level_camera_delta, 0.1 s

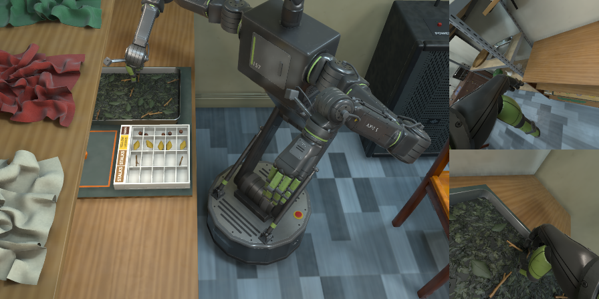R -315 1182 1354, -1 100 2, -29 -2 96, 7, tips 17 31 106, 18 63 108, 6 43 74, -10 40 66, -22 39 60. L 181 846 617, 0 100 0, 73 0 69, 96, tips 15 12 123, 21 -106 124, 4 -106 125, -13 -107 122, -28 -104 102. Base. Camera 1231, 4 77 64, 100 -5 0

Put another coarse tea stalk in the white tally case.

R497510504500501500500t500500500i501499500m500500500r500500500l500500500 L500500500 B500500500
